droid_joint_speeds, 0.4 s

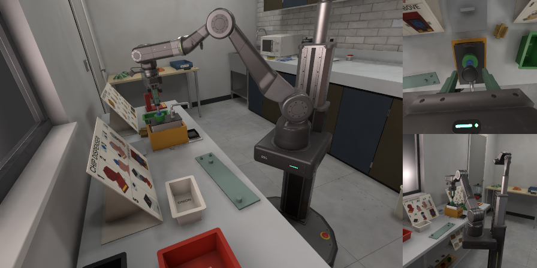R joints 61 48 47 0 84 -32, 316 -594 256, 0 0 -100, -48 -88 0, 56. Torso joints 481. Base. Camera 923 271 564, -65 -61 -45, -65 75 -9

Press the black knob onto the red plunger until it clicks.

[-0.02, -0.35, 0.25, 0.00, 0.10, 0.02, 0.49, 0.000, 0.000, 0.000, 0.000]
